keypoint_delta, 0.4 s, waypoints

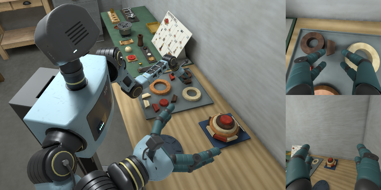R 92 376 241, 79 7 61, 61 11 -79, 112, tips 19 -66 131, 19 66 131, -19 66 131, -19 -66 131. L 263 904 1025, 54 82 21, 36 0 -93, 37, tips 19 27 131, 19 -26 131, -19 -26 131, -19 26 131. Base. Camera 984, -1 72 69, 100 2 0

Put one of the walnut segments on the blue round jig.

R501500500 L513506510502500491501500501t500500500i500500500m500500500r500500500 B500500500
